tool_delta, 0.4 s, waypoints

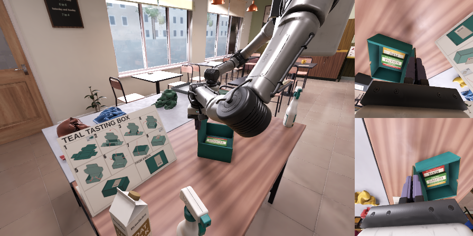R 211 382 1032, 1 100 0, 87 -1 -49, 2. L 90 383 693, 1 100 0, -98 1 17, 2. Base. Camera 613, -1 44 90, 100 3 0

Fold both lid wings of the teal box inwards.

R482543500500500583498 L483457500500500417498 B500500500
